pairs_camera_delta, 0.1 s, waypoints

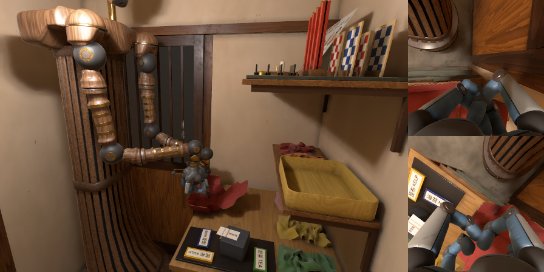R -68 341 1219, -6 98 17, 40 -13 91, 119, tips 0 2 122, 6 11 110, 0 140 160, -18 0 107. L -48 341 1589, -24 79 56, -52 -59 62, 119, tips 0 -2 95, -17 -3 87, 0 -140 160, 24 0 134. Base. Camera 1624, 2 -96 -26

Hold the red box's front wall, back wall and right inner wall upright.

R: position x=+5 y=+3 z=-5 rotation rx=+7.4 ry=-1.0 rz=-3.5 grip=-9 thumb thumb_x=+0 thumb_y=+9 thumb_z=+4 index index_x=+3 index_y=-3 index_z=+9 middle middle_x=-1 middle_y=+0 middle_z=+0 ring ring_x=-3 ring_y=+0 ring_z=+7 | L: position x=-4 y=+3 z=+3 rotation rx=+2.7 ry=-0.6 rz=+2.0 grip=+10 thumb thumb_x=+0 thumb_y=+13 thumb_z=+71 index index_x=+29 index_y=+1 index_z=-60 middle middle_x=-1 middle_y=+3 middle_z=+2 ring ring_x=+4 ring_y=-1 ring_z=-8 | base forward=+0 left=+0 turn_left=+0.0
